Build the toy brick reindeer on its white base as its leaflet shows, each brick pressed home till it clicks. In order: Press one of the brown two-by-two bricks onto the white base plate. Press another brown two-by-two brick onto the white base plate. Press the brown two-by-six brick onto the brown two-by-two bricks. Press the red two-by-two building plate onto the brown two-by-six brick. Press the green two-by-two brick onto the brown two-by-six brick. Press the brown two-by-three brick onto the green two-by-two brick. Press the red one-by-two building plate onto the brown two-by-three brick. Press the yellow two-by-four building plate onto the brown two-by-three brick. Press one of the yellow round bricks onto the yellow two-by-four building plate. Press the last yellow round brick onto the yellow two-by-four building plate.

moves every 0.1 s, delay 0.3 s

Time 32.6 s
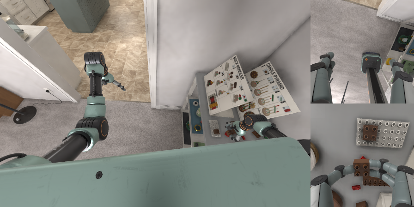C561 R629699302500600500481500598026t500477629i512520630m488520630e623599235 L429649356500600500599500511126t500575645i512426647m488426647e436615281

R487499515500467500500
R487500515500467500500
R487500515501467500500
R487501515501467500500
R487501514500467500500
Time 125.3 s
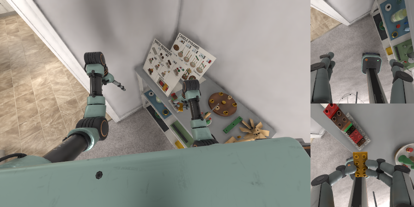C561 R544677344500600501596500473019t500479630i512515630m488514631e552629266 L429649356500600500599500511126t500575645i512426647m488426647e437615281

R493501533500532501500
R495501531501529500500
R497504526501523500500
R498507521500516500500t500509495
R500508513500509500500
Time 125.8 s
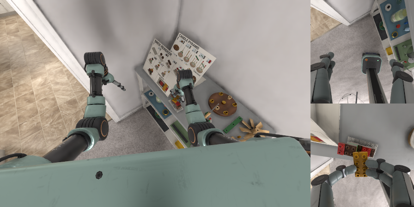C561 R539677360500600500566500425019t500479630i512515630m488514631e549621283 L429649356500600500599500511126t500575645i512426647m488426647e437615280

hold
hold
hold
hold
hold
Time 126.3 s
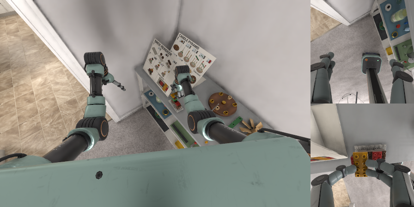C561 R538680368500600500550500413019t500479630i512515630m488514631e549617289 L429649356500600500599500511126t500575645i512426647m488426647e437615280

hold
hold
R501504496502499501500
R501508494
R501509495502499501500
R500507498
